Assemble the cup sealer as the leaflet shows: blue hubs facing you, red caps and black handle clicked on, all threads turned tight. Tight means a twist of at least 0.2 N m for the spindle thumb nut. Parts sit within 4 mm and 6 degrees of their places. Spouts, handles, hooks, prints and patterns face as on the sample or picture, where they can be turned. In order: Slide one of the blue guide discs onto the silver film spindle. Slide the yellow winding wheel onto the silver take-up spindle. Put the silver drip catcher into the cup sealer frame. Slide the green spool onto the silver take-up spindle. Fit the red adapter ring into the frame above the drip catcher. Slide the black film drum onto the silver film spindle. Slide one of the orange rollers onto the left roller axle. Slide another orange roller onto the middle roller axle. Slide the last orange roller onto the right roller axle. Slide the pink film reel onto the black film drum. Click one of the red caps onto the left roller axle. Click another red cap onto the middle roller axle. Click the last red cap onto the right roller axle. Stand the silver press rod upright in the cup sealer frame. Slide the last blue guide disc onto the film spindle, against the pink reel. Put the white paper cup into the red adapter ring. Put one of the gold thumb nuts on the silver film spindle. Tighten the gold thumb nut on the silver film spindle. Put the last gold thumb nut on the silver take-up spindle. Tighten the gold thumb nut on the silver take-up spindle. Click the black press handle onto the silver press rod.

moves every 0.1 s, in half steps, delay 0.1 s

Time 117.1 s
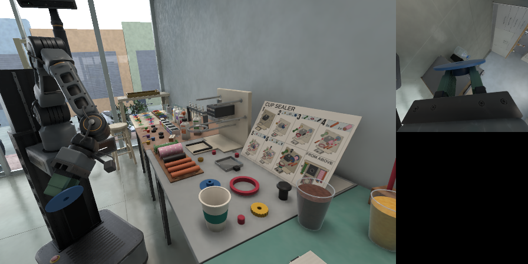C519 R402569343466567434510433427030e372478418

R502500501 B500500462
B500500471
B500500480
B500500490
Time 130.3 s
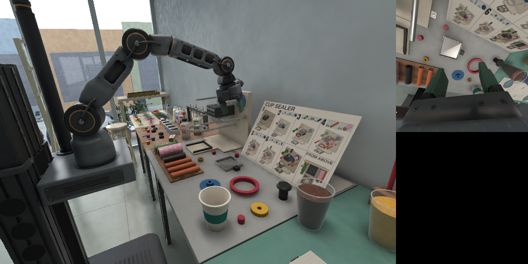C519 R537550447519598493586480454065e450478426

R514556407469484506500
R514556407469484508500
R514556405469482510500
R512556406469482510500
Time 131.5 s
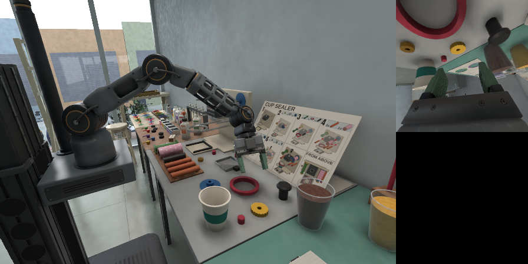C519 R543588385511578438599491507065e468501413

R499548444483486510500
R499540460487490508500
R499526476492494503500
R500516488
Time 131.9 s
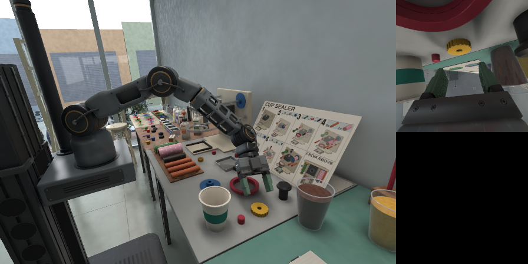C519 R543598373511571431599500516065e471509409

R499508494
R500504498500500500500
hold
hold
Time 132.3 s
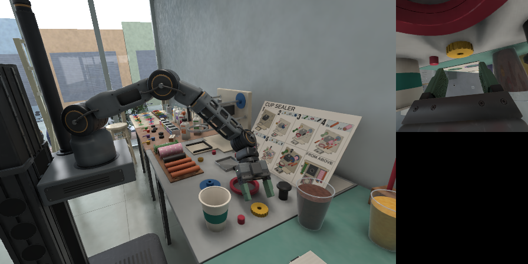C519 R543599372512571430599500517065e471510409

hold
R502510498
R503520494
R502532488
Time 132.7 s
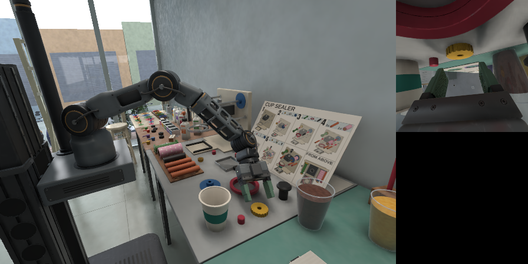C519 R543602372512571430599500517065e472512409

R502534488
R501530490
R503518494
R502508498
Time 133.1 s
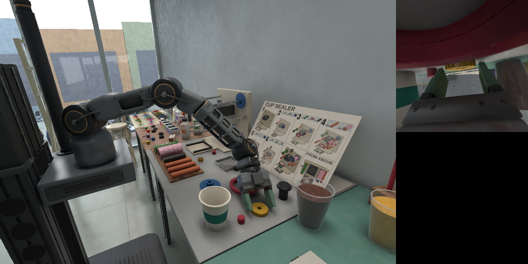C519 R543608369512571430599500517065e473517407

hold
hold
R500500500500500500477
hold
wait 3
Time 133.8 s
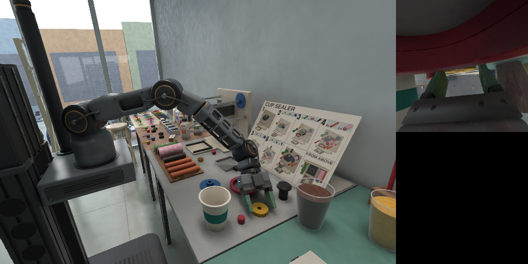C519 R543608369512571430599500517061e473517407

hold
hold
hold
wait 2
R500488500
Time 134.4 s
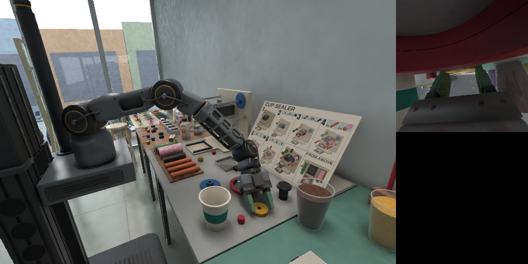C519 R543608369512571430599500517051e473517407

R498476502
R493464511504502501500
R487458522510506501500
R475462540518514502500
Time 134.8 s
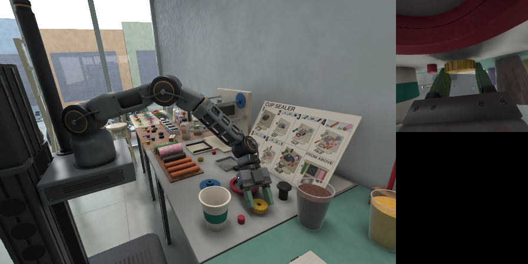C519 R543604370511572431599500516051e472513408

R463472557527518503500
R458478568531520502500
R457482572531522502500
R455484574533522502500
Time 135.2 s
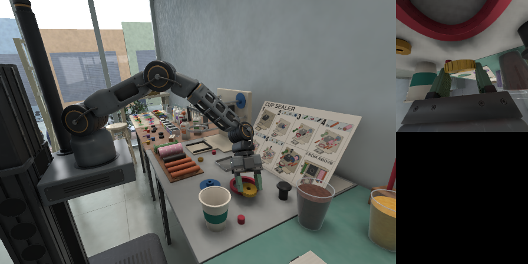C519 R535596384502584446600499502051e467499411

R455486576533520502500
R456484578533520502500
R458484580533520502500
R458484582533520504500
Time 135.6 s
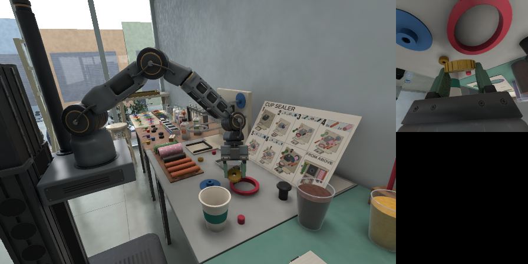C519 R525593400495595468599501487051e462490414

R458482584533520504500
R459480586531522504500
R460480584531522504500
R462480584533522502500
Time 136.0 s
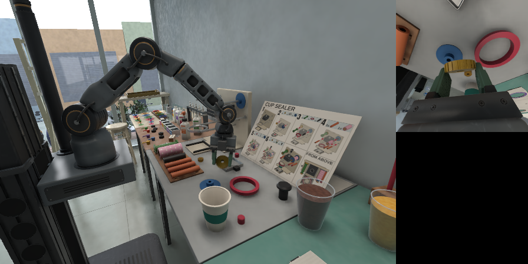C519 R516589419489599492596508473051e456483417

R463478585533522502500
R463476585533520504500
R465476585531520504500
R467476585531522504500
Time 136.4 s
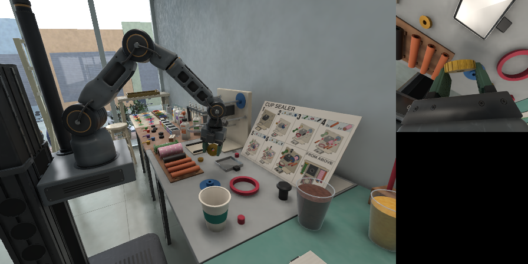C519 R507584437488598518591518462051e450477420

R469474585531522504500
R471472584531522504500
R470472582531524504500
R473472584531524504500
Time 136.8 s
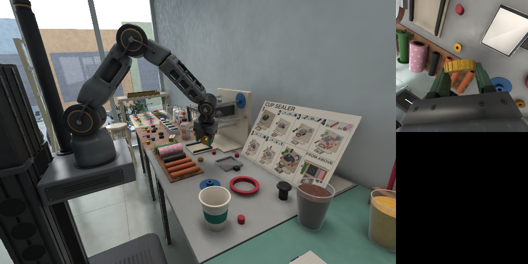C519 R500578456491591541583530452051e445473423

R475472584531522502500
R475472586531522502500
R475470588531524504500
R476470592529524504500
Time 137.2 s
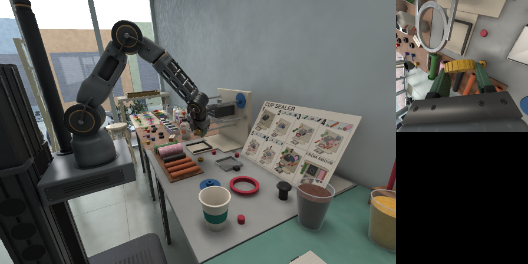C519 R495572475498579562573544447051e440470427

R476470594529524502500
R478468598528526500500
R483468599526528501500
R487466599524528499500
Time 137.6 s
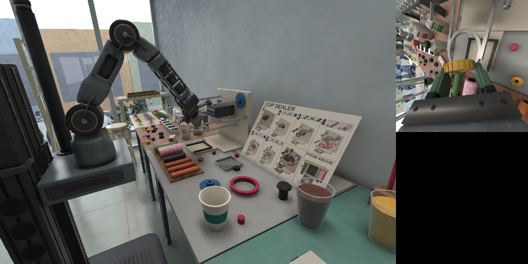C519 R489565496510564576562556445051e435468433

R488464596522530497500
R494460592518532498500
R497456587512534498500
R494456579508534501500
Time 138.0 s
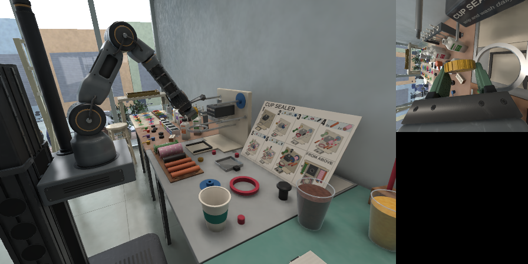C519 R487558515526553581551563442051e430468438

R489458572507530505500
R490464560505524507500
R494472547505516507500
R500484530503508506500
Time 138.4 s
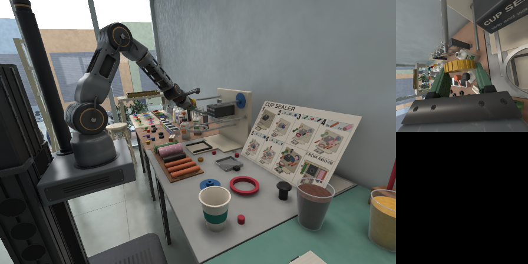C519 R485548532543550575534568435051e423467444

R504492518501504504500
hold
R502498502
R502500500
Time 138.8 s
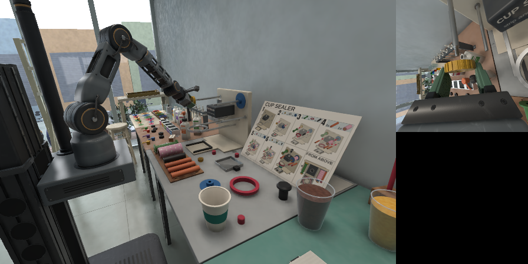C519 R486546535544551574530570435051e423468445

hold
hold
hold
R506498503502500500500
R513498506
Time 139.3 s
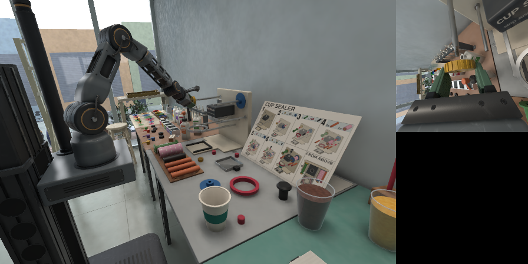C519 R486546535544550574530570435051e423468446

R515498508502500500500
R517498508
R517498506
R515500506
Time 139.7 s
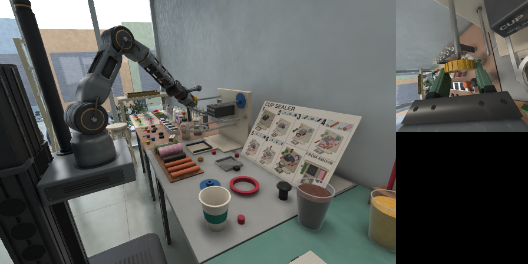C519 R489546537544549575530571436051e425470447

R515500506
R515500506
R517500508
R517500508
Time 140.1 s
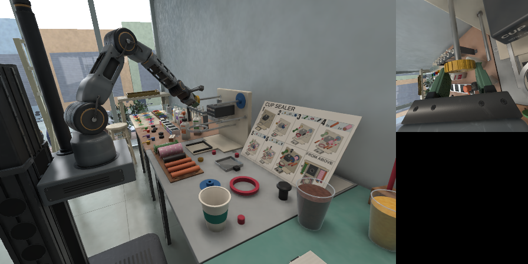C519 R493546539544549575530571436051e427471448

R517500506
R515500506
hold
hold
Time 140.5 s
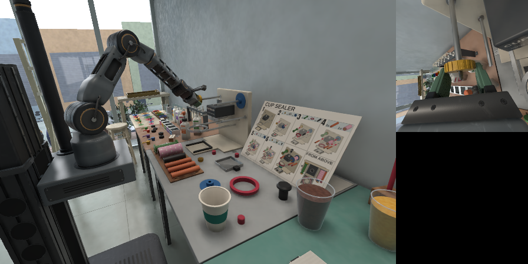C519 R496546540544549575530571436051e429472449

hold
R500500500500498502509
R504500501499494504500
R509500505497490508500
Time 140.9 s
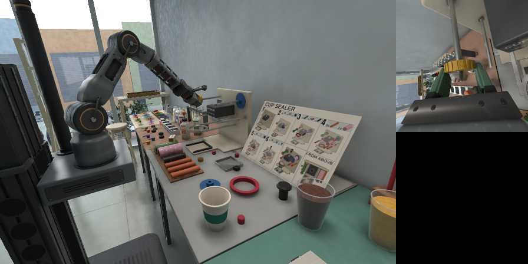C519 R496546540542550576530571436051e429473449

R513498506495488511500
R517498508496486513500
R526498511494482515500
R532498514492480517500
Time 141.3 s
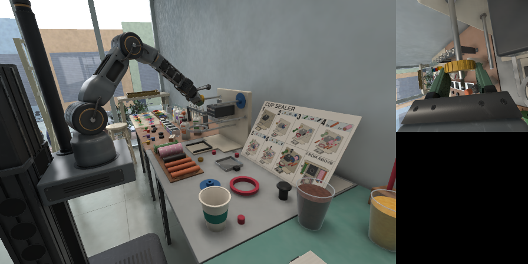C519 R499546541530556577531571437052e434476450

R545500518492486515500
R553500521495492509500
R560500527
R568502529
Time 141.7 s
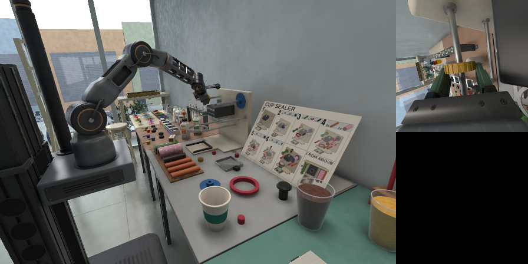C519 R509546545517562576530570436052e443486454

R566502528
R558500525
R545500520
R534500516
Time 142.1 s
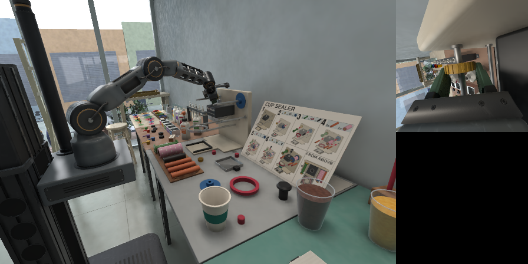C519 R523546551517562576530570435052e451502458

R521500509
R515500506
R510500503500500500500
R506500503500500500509
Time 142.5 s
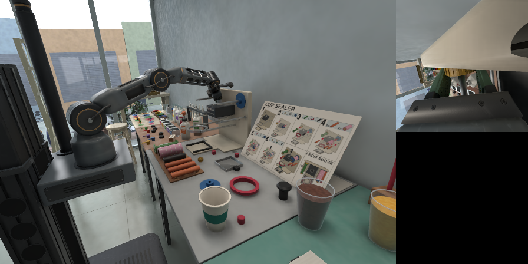C519 R526546553517563576530570435052e454509460

hold
R504500501
hold
hold
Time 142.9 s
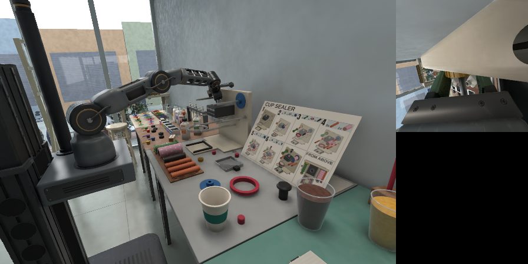C519 R527546553517563576530570435052e454510460

hold
R502500500500500500510
hold
hold
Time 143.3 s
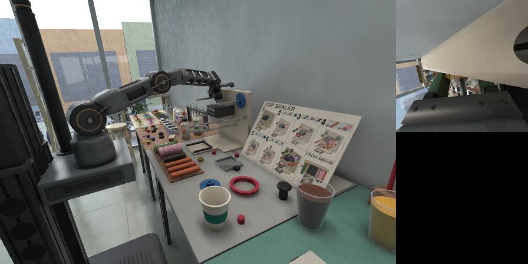C519 R528546553517563576530570435062e454510460

hold
R498500502
R498500502
hold
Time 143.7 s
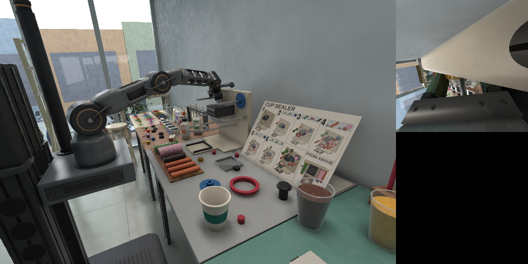C519 R527546553517563576530570435062e454510460

hold
hold
R502500498500500500486
hold
hold
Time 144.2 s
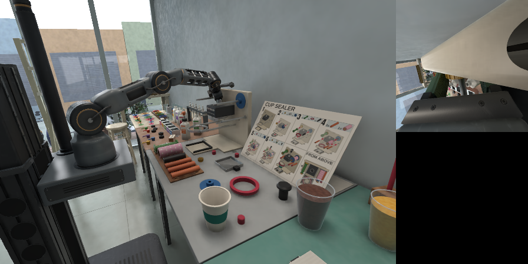C519 R527546553517563576530570435061e454510460

hold
hold
hold
hold
R502500502
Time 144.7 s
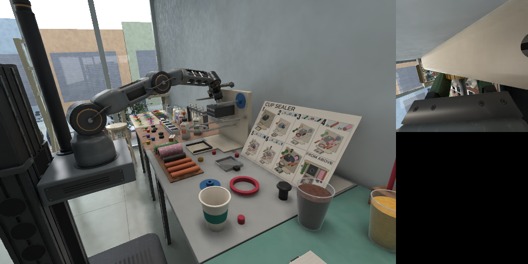C519 R527546553517563576530570435051e454510460

R504500501
R506500503
R508500503
hold
